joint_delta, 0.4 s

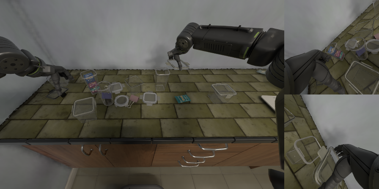R joints 115 30 -117 75 83 -57 30, 680 -192 185, 7 -26 -96, 97 24 0, 81, tips 12 -21 98, 18 99 99, 3 98 100, -10 95 99, -24 92 83. L joints 132 77 -117 119 80 -70 43, 485 326 194, 0 0 -100, -100 0 0, 81, tips 13 10 103, 18 -89 104, 3 -90 105, -11 -90 102, -24 -88 86. Torso joints 722. Base. Head 0 45. Camera 137 -2 485, 71 0 -71, 0 -100 0

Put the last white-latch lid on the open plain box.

R499498500497501500498500t499502500i499494503m500498501r500500500l500500500 L499499500498500502500500 B500500501
